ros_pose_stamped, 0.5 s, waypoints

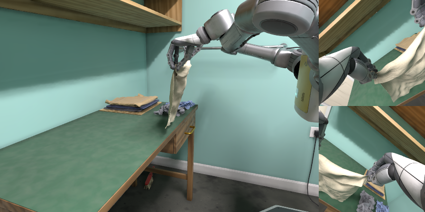R 613 -16 1149, 39 3 -92, 92 7 39, 0, tips 18 47 134, 24 60 134, 7 54 136, -11 52 131. L 618 195 1118, 38 -2 -92, -92 6 -39, 0, tips 16 -38 134, 25 -50 135, 6 -50 135, -11 -52 131. Base. Camera 360 1022 1171, 36 -90 -25, -93 -37 -1
right_pose: {position: {x: 0.6127, y: -0.0165, z: 1.1487}, orientation: {x: 0.668, y: 0.717, z: 0.146, w: 0.136}}
right_gripper: {position: 0.0000}
right_thumb: {thumb_x: 0.0180, thumb_y: 0.0472, thumb_z: 0.1340}
right_index: {index_x: 0.0243, index_y: 0.0602, index_z: 0.1341}
right_middle: {middle_x: 0.0074, middle_y: 0.0539, middle_z: 0.1362}
right_ring: {ring_x: -0.0111, ring_y: 0.0518, ring_z: 0.1315}
left_pose: {position: {x: 0.6176, y: 0.1951, z: 1.1184}, orientation: {x: -0.670, y: 0.716, z: -0.143, w: 0.135}}
left_gripper: {position: 0.0000}
left_thumb: {thumb_x: 0.0164, thumb_y: -0.0378, thumb_z: 0.1343}
left_index: {index_x: 0.0253, index_y: -0.0505, index_z: 0.1345}
left_middle: {middle_x: 0.0057, middle_y: -0.0505, middle_z: 0.1350}
left_ring: {ring_x: -0.0112, ring_y: -0.0515, ring_z: 0.1313}
base: {forward: 0.0000, left: 0.0000, turn_left: 0.000}

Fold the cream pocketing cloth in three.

right_pose: {position: {x: 0.6104, y: -0.0130, z: 1.1077}, orientation: {x: 0.673, y: 0.718, z: 0.129, w: 0.124}}
right_thumb: {thumb_x: 0.0239, thumb_y: 0.0888, thumb_z: 0.1090}
right_index: {index_x: 0.0212, index_y: 0.0395, index_z: 0.1243}
right_middle: {middle_x: 0.0048, middle_y: 0.0386, middle_z: 0.1276}
right_ring: {ring_x: -0.0111, ring_y: 0.0522, ring_z: 0.1315}
left_pose: {position: {x: 0.6163, y: 0.1970, z: 1.0395}, orientation: {x: -0.669, y: 0.721, z: -0.133, w: 0.122}}
left_thumb: {thumb_x: 0.0223, thumb_y: -0.0821, thumb_z: 0.1104}
left_index: {index_x: 0.0171, index_y: -0.0279, index_z: 0.1219}
left_middle: {middle_x: 0.0046, middle_y: -0.0384, middle_z: 0.1274}
left_ring: {ring_x: -0.0113, ring_y: -0.0523, ring_z: 0.1313}
base: {forward: -0.0001, left: 0.0000, turn_left: 0.000}
